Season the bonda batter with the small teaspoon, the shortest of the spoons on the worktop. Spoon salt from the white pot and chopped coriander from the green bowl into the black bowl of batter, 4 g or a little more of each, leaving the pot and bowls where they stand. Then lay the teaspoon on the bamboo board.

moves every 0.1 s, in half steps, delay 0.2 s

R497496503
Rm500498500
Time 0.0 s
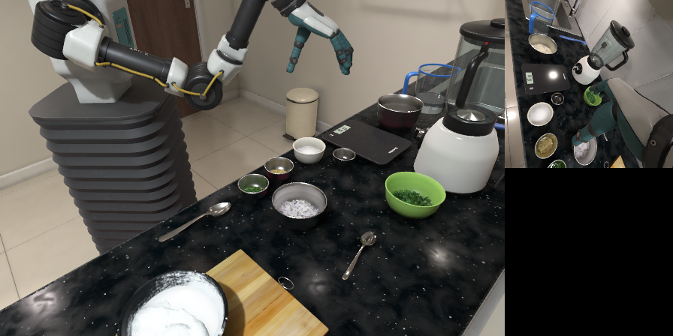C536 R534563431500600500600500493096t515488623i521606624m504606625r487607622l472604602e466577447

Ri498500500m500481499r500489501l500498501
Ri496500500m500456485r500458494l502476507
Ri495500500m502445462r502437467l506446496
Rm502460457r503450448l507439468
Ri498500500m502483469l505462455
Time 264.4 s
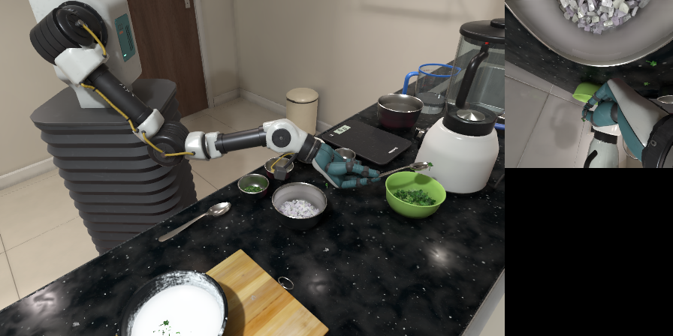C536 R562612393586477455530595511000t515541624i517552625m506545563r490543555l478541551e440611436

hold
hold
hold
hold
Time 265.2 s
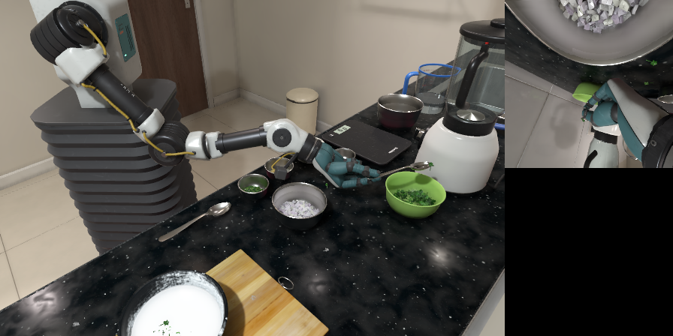C536 R563612393586478454530595511000t515541624i517552625m506545563r490543555l478541551e441611436

R496486502498502523500
R493478505495502547500
R493470507495500558500
R492474509495502561500
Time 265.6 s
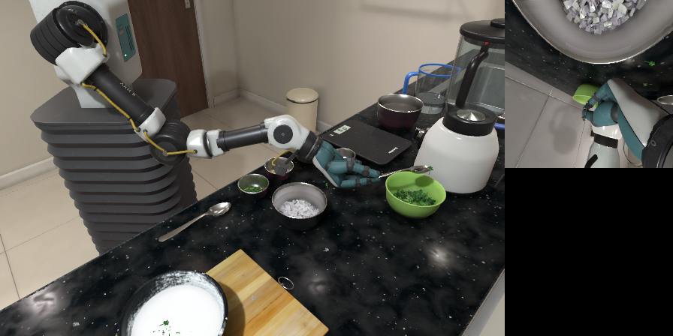C536 R562611393588490454516598509000t515541624i517552625m506545563r490543555l478541551e444608437

R495472506495502561500
R496474504495502561500
R496474504495502561500
R495476506495504558500
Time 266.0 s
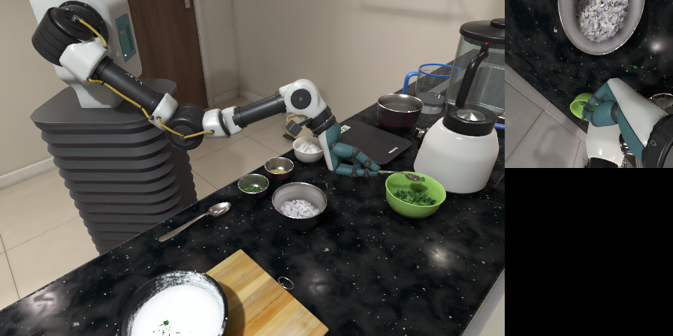C536 R561608394585525453475597505000t515541624i517552625m506545563r490543555l478541551e457596438

R496482504496502537500
R496490504
R496496502500500503500
hold
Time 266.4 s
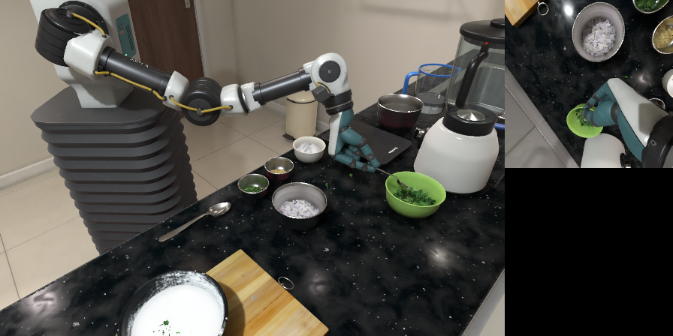C536 R560606395575545451450586503000t515541624i517552625m506545563r490543555l478541551e466583439

hold
hold
hold
hold
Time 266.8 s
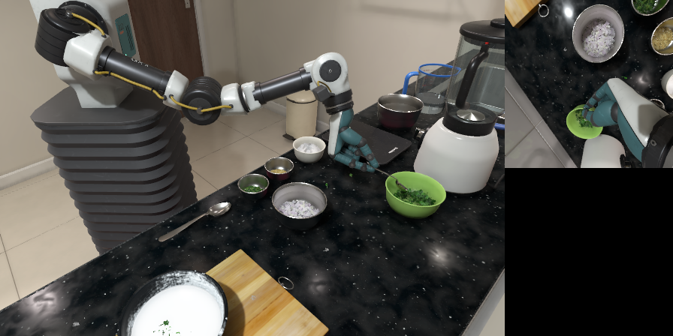C536 R560606395575546452449586503000t515541624i517552625m506545563r490543555l478541551e466583438

hold
hold
hold
hold
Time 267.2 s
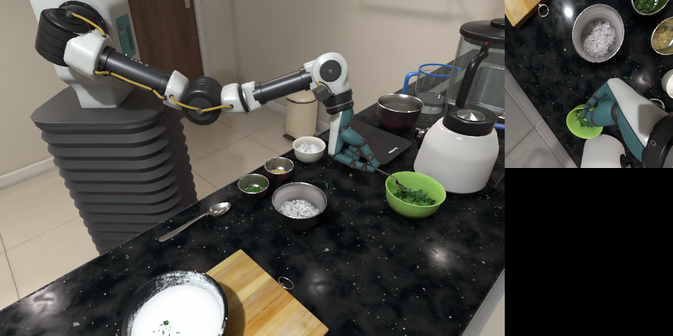C536 R560606395575546452450586503000t515541624i517552625m506545563r490543555l478541551e466583438

hold
R501500493489494503500
R505506483478486507500
R506510476471482508500
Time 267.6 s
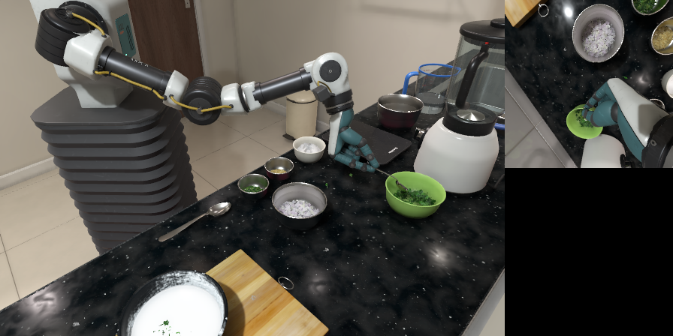C536 R561606394575545451449586501000t515541624i517552625m506545563r490543555l478541551e466583438

R505510477472484510500
R505512483478488509500
R505514488486492509500
R507518495492496509500
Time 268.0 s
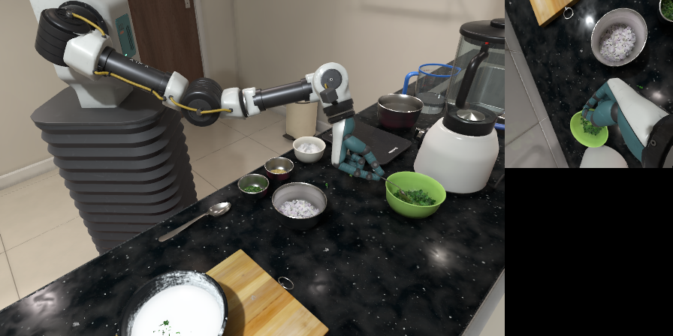C536 R562609389577541452444581480000t515541624i517552625m506545563r490543555l478541551e466583438

R506520500495498509500
R509522505490492499500
R509522508483484487500
R509522508478480480500t505522490i504479490
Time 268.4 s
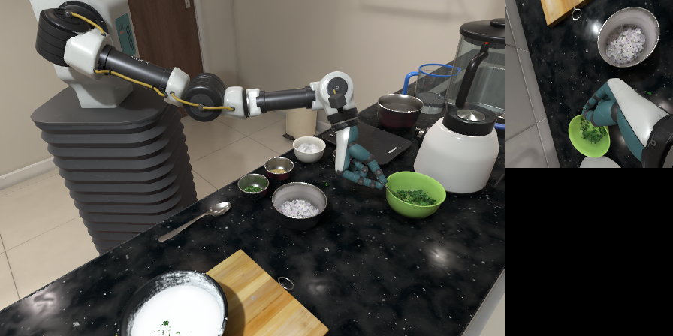C536 R564614388577542452442577473000t515541624i517552625m506545563r490543555l478541551e467581438

R509518508478480480500
R509514514484486479500
R509512522488490481500
R508508529495494482500
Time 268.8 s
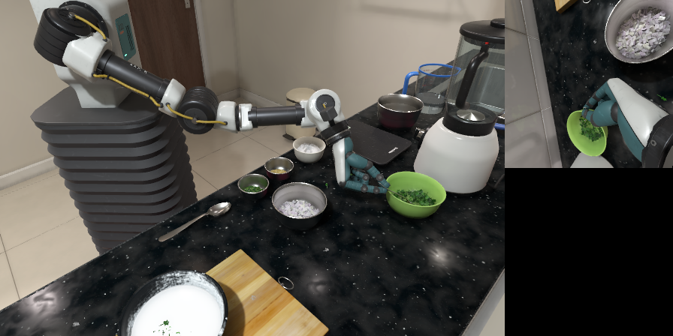C536 R567618390587524458457579456000t515541624i517552625m506545563r490543555l478541551e461591439

R507508531498498485500
R505504532502500483500
R504506531505502483500
R504504528513506480500
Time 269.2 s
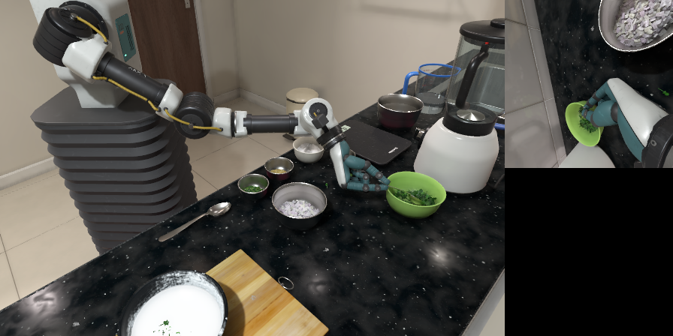C536 R569619396591513460467582453000t515541624i517552625m506545563r490543555l478541551e458594442

R502500527520510478500
R498498523526512481500
R494496519529512480500
R493496513529512480500
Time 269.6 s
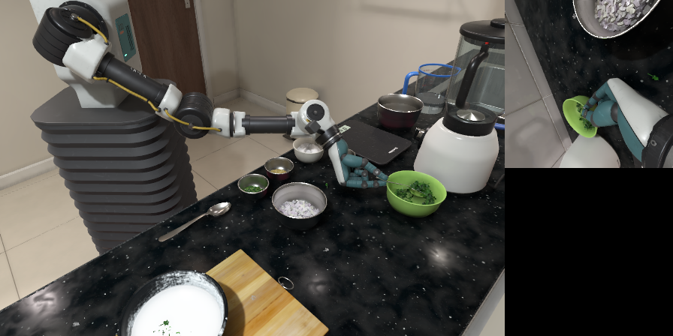C536 R570620401589506455477591466000t515541624i517552625m506545563r490543555l478541551e457595445

R493498510529512480500
R493498507529510478500
R493500507527508476500
R493502505527508476500
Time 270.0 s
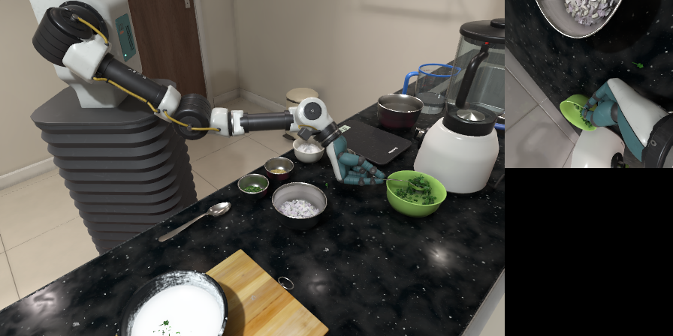C536 R569620403586504449489599488000t515541624i517552625m506545563r490543555l478541551e456598445

R492500503526508475500
R487496499522504474500
R483492495517502470500
R483484487511498467500
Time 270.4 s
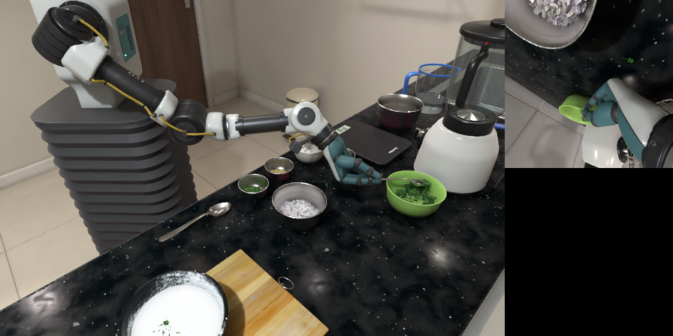C536 R567621403584499445506600506000t515541624i517552625m506545563r490543555l478541551e451602445

R482478478507494466500
R484462461499486472500
R485454451491480481500
R492462465490486490500
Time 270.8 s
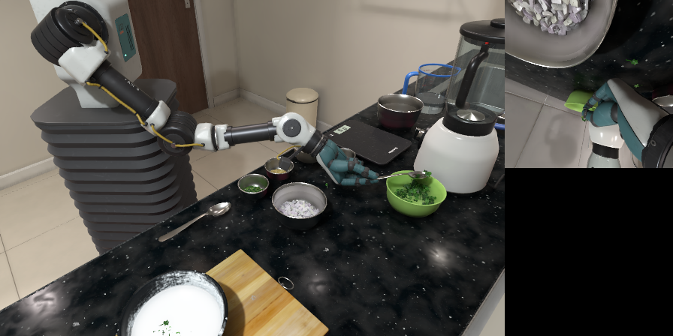C536 R564617398584484448527596513000t515541624i517552625m506545563r490543555l478541551e443609440

R497482486494494495500
hold
hold
R497496503
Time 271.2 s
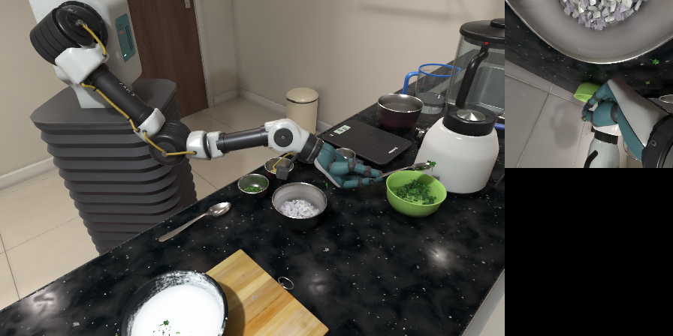C536 R564612393586477455531595511000t515541624i517552625m506545563r490543555l478541551e441610436

hold
hold
hold
hold
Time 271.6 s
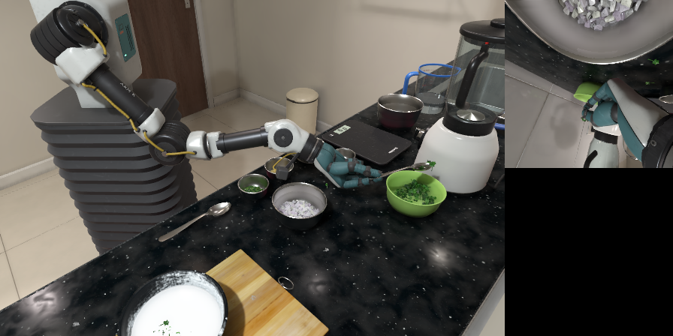C536 R563612393586477455531595511000t515541624i517552625m506545563r490543555l478541551e441610436

hold
hold
hold
hold
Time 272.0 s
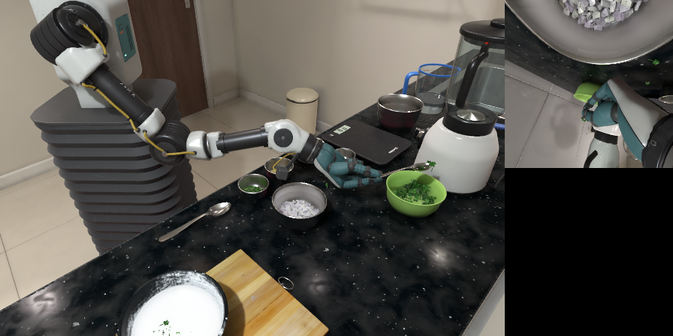C536 R563612393586477455531595510000t515541624i517552625m506545563r490543555l478541551e441610436

R497486497500498524500
R493478493498494547500
R493468493497492560500
R493474493497492562500
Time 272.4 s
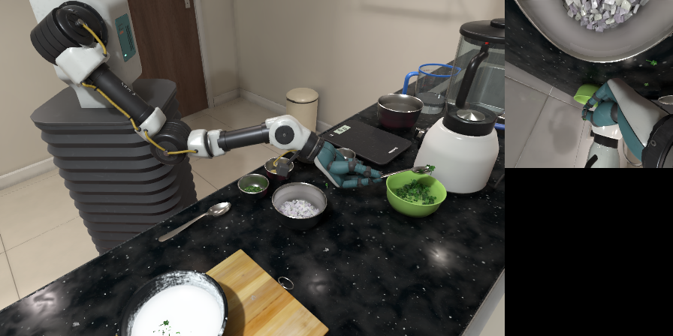C536 R563611393589490456516598510000t515541624i517552625m506545563r490543555l478541551e445608435

R495470493498492561500
R495472490498494561500
R497474492498494561500
R497476492497494557500
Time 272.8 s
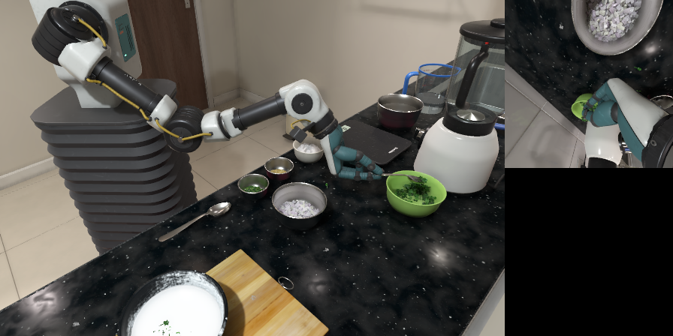C536 R562608391588527461474596507000t515541624i517552625m506545563r490543555l478541551e457595433

R496480496497496538500
hold
hold
hold
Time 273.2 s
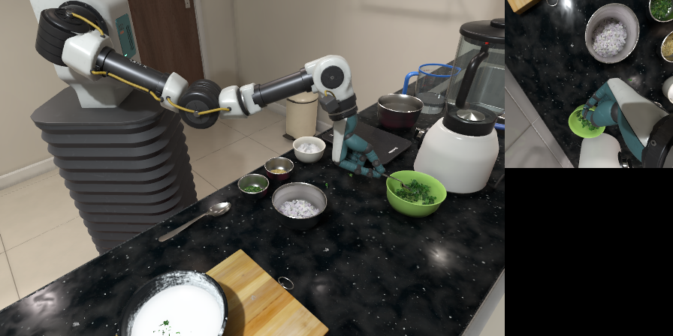C536 R562606390578550463448585505000t515541624i517552625m506545563r490543555l478541551e467581432

hold
hold
hold
hold
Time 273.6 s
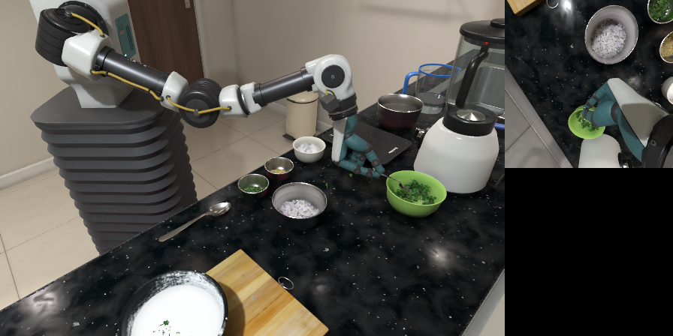C536 R562606390579550463448585505000t515541624i517552625m506545563r490543555l478541551e467581432

hold
hold
hold
hold
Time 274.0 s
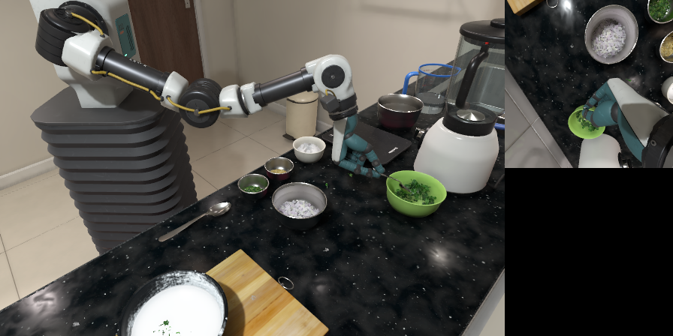C536 R562606390579549463448586505000t515541624i517552625m506545563r490543555l478541551e467581432

hold
R506514514504498498500
R512530525506494497500
R512534525504494498500
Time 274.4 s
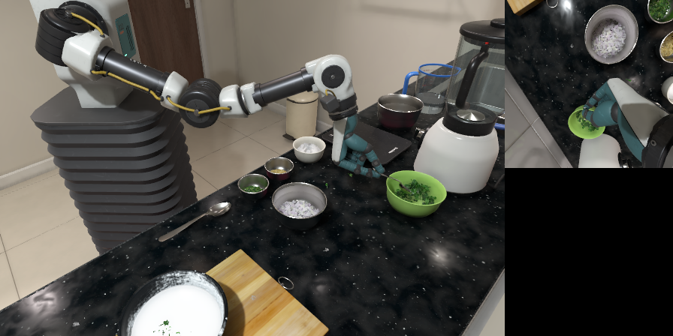C536 R562607390579550464449586505000t515541624i517552625m506545563r490543555l478541551e467581432

R506526514501496501500
R502520504497498503500
R501520501
R503522503498496496500
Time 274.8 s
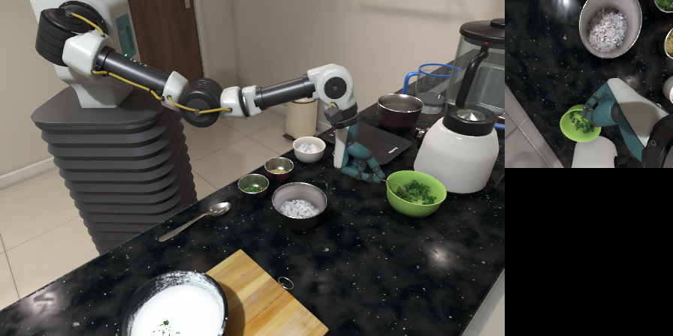C536 R564613393580550467448585505000t515541624i517552625m506545563r490543555l478541551e467581433

R507522504498496490500
R507522504498496485500
R512518505499496480500
R509518505501494479500
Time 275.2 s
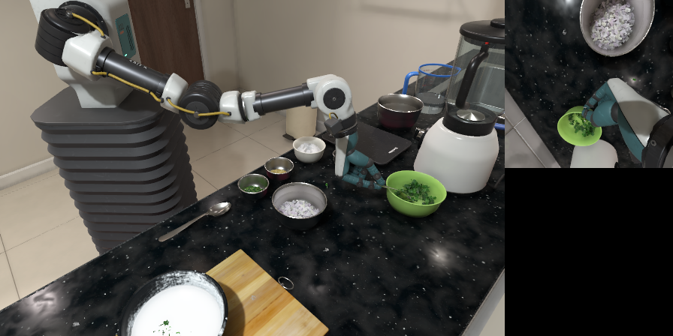C536 R566618394583545468453588503000t516541624i517552625m506545563r490543555l478541551e465584434

R506516503502496474500
R494516500503496470500
R486516498507498466500
R480514498514502467500
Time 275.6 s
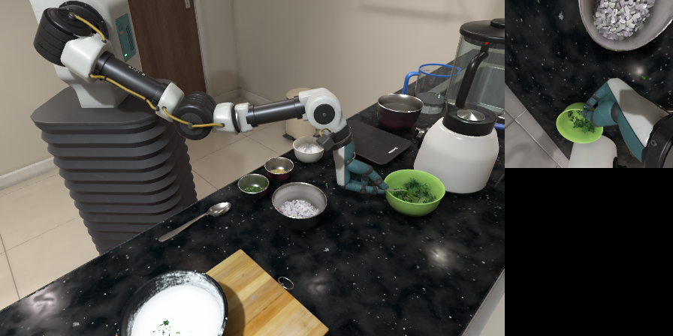C536 R568622394591531471469595503000t516541624i517552625m506545563r490543555l478541551e459593433

R483512501524506471500
R487508502529506475500
R490508502529506475500
R496500502523504475500
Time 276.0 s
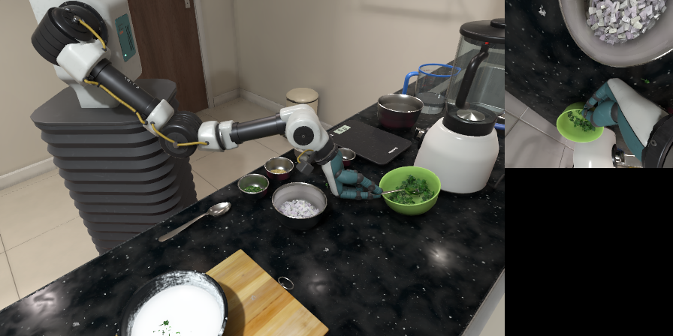C536 R565625394595516471489598518000t516541624i517552625m506545563r490543555l478541551e450603430

R503490503515504473500
R504480504502502469500
R500478503490500469500
R496470504482508472500
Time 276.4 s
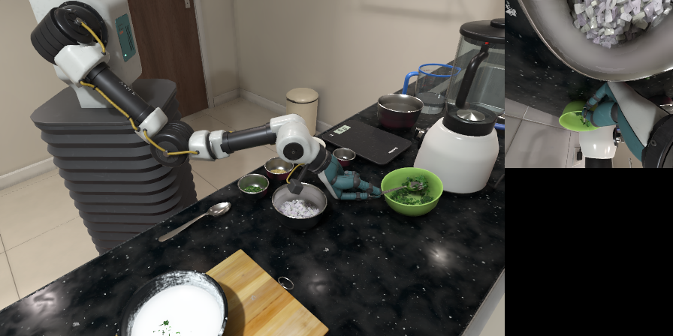C536 R566623394595501470508595528000t516541624i517552625m506545563r490543555l478541551e444607428

R495460506481518477500
R493452510485526481500
R493454510490528485500
R496468510493518490500
